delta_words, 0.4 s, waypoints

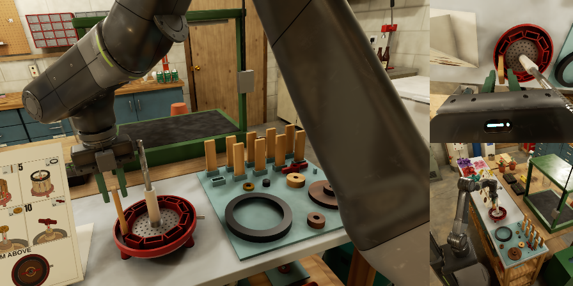R -240 310 465, 0 100 0, 89 0 46, 26. Base. Camera 471, -3 41 91, 100 7 0

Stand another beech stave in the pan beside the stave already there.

R up 8 tipaway 0 close 1 B500500499
